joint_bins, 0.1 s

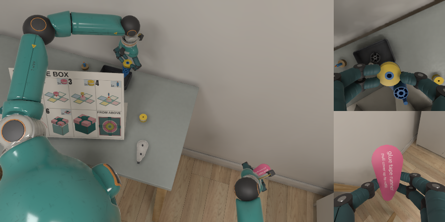R joints 62 73 -47 107 -126 63 -21, 597 -300 102, 63 4 -77, -20 -96 -21, 27, tips 0 -23 145, 12 24 146, -12 18 146. L joints 118 74 -110 84 -73 81 -55, 531 384 166, 1 15 -99, 14 -98 -14, 30, tips 0 25 130, 12 -22 131, -12 -22 131. Torso joints 467. Base. Camera 70 -284 1077, 40 35 -85, 74 -66 8

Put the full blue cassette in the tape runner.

128 128 128 128 128 128 128 25 128 128 128 128 128 128 128 128 128 127 114 132 115 132 131 133 31 128 128 128 128 128 128 128 128 128 128 128 128 128
